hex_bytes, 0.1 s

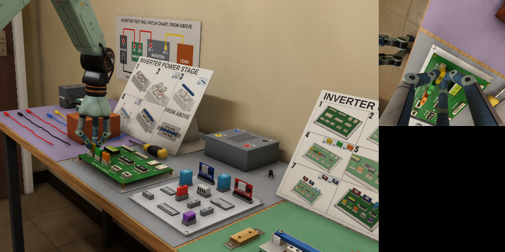R -266 396 1134, -6 100 -4, 77 7 63, 2, tips 0 -12 145, 5 6 144, -4 6 144. Base. Camera 451, 1 28 96, 100 -5 0

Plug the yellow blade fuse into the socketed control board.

7FC7F6830800800800AE4800800800800800800800800800800800800
